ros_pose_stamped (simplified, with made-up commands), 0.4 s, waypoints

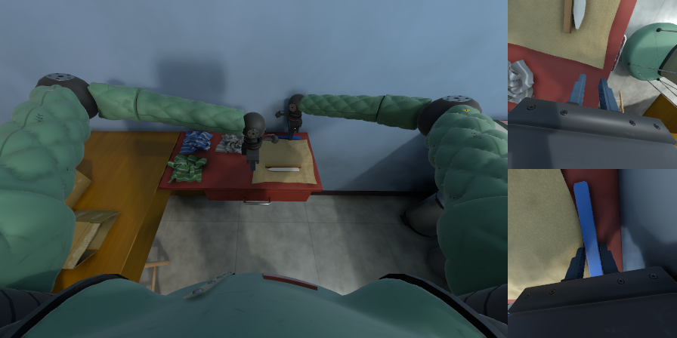R 890 -210 776, 4 0 -100, 100 -1 4, 28. L 605 2 862, -1 1 -100, -100 2 1, 25. Base. Head 0 52. Camera 141 -1 1431, 61 0 -79, 0 -100 0
right_pose: {position: {x: 0.8897, y: -0.2095, z: 0.7765}, orientation: {x: 0.710, y: 0.704, z: 0.013, w: 0.014}}
right_gripper: {position: 0.0281}
left_pose: {position: {x: 0.6047, y: 0.0019, z: 0.8622}, orientation: {x: 0.701, y: -0.713, z: -0.004, w: 0.000}}
left_gripper: {position: 0.0250}
base: {forward: 0.0000, left: 0.0000, turn_left: 0.000}
head: {pan: -0.001, tilt: 0.900}

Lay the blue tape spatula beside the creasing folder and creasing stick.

right_pose: {position: {x: 0.8919, y: -0.2094, z: 0.7772}, orientation: {x: 0.710, y: 0.703, z: 0.023, w: 0.025}}
right_gripper: {position: 0.0181}
left_pose: {position: {x: 0.6048, y: 0.0018, z: 0.8622}, orientation: {x: 0.701, y: -0.713, z: -0.004, w: 0.000}}
head: {pan: 0.001, tilt: 0.899}
